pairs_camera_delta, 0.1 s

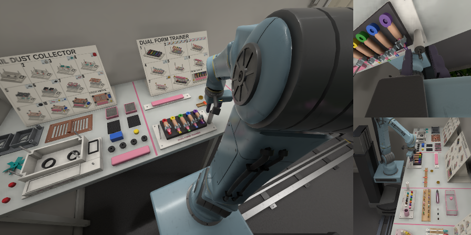R 142 -35 566, 0 66 75, 99 -10 9, 32. Base. Camera 502, 0 -66 -75

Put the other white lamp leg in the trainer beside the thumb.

position x=+7 y=-20 z=-20 rotation rx=-0.1 ry=+0.0 rz=+0.0
